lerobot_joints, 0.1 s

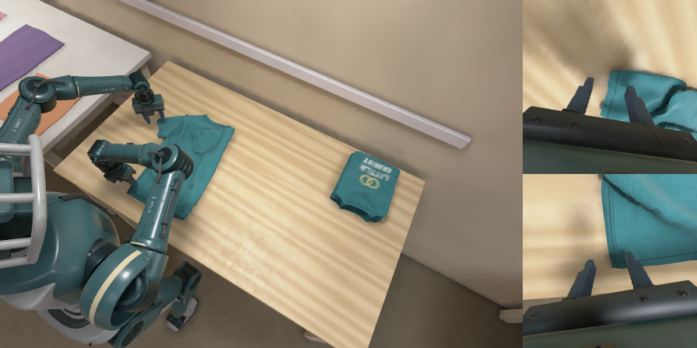R joints 94 -17 -111 87 -85 69 95, 305 152 844, 1 -1 -100, 12 -99 1, 47. L joints 94 28 -121 61 -71 66 69, 587 248 840, 0 0 -100, 66 -75 1, 50. Torso joints 377. Base. Camera 111 -490 1844, 42 20 -89, 49 -87 3
{"right_j1.pos": 93.6, "right_j2.pos": -16.7, "right_j3.pos": -111.4, "right_j4.pos": 86.8, "right_j5.pos": -85.2, "right_j6.pos": 68.8, "right_j7.pos": 95.0, "right_grip.pos": 43, "left_j1.pos": 94.0, "left_j2.pos": 28.2, "left_j3.pos": -121.3, "left_j4.pos": 60.7, "left_j5.pos": -71.3, "left_j6.pos": 66.2, "left_j7.pos": 68.9, "left_grip.pos": 45, "t1.pos": 377.4, "forward.pos": 0.0, "left.pos": 0.0, "turn_left.pos": 0.0}

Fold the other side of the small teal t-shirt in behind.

{"right_j1.pos": 93.0, "right_j2.pos": -16.9, "right_j3.pos": -111.9, "right_j4.pos": 86.5, "right_j5.pos": -85.6, "right_j6.pos": 68.4, "right_j7.pos": 95.0, "right_grip.pos": 43, "left_j1.pos": 93.4, "left_j2.pos": 28.0, "left_j3.pos": -121.3, "left_j4.pos": 60.1, "left_j5.pos": -71.3, "left_j6.pos": 66.0, "left_j7.pos": 68.6, "left_grip.pos": 45, "t1.pos": 377.4, "forward.pos": 0.0, "left.pos": 0.0, "turn_left.pos": 0.0}
